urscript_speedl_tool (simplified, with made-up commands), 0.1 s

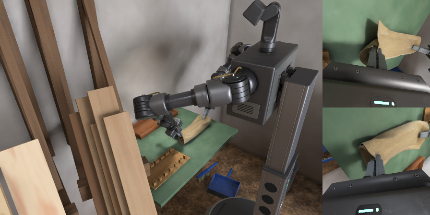R 247 914 1403, -39 82 -42, -56 -58 -60, 3. L 75 914 1226, 39 82 42, 56 -57 60, 3. Base. Camera 963, -2 51 86, 100 5 0

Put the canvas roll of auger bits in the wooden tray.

right: speedl(in_tool([-0.020, 0.043, -0.069, 0.00, 0.00, 0.00]), a=5)
right: rq_move(246)
left: speedl(in_tool([0.022, 0.048, -0.066, 0.00, 0.00, 0.00]), a=5)
left: rq_move(255)
set_base([0.000, 0.000, 0.00])
